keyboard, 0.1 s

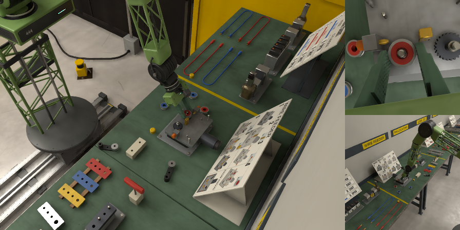R 74 962 796, 43 87 -26, -51 0 -86, 39. Base. Camera 1040, 1 77 63, 100 -1 0

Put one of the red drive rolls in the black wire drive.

> z15
